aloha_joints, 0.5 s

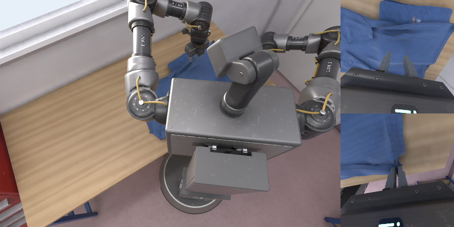R joints 90 30 -114 108 -72 -3 -50, 453 -238 64, -9 -7 -99, 61 -79 0, 7. L joints 108 13 -110 109 -70 5 42, 497 96 202, 12 1 -99, 60 -80 7, 35. Torso joints 765. Base. Camera -203 135 1021, 40 6 -91, 11 -99 -2
[1.892, 0.223, -1.919, 1.907, -1.229, 0.085, 0.738, 0.31, 1.576, 0.520, -1.982, 1.887, -1.264, -0.052, -0.874, 0.06, 0.765, 0.000, 0.000, 0.000]

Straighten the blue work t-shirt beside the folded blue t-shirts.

[1.891, 0.224, -1.919, 1.907, -1.229, 0.085, 0.738, 0.31, 1.537, 0.591, -1.990, 1.961, -1.210, -0.154, -0.880, 0.05, 0.765, 0.000, 0.000, 0.000]
